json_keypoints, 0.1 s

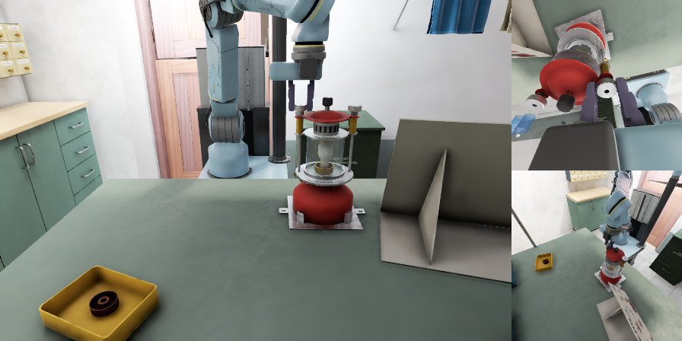R 482 241 260, 1 0 -100, -8 -100 0, 25. Base. Camera 1184 180 405, -92 -7 -39, -6 100 -3
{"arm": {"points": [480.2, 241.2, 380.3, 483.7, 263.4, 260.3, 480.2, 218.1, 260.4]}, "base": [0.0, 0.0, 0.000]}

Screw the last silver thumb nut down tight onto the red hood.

{"arm": {"points": [484.8, 238.2, 378.3, 495.6, 253.7, 258.4, 476.7, 222.5, 258.2]}, "base": [0.0, 0.1, 0.000]}
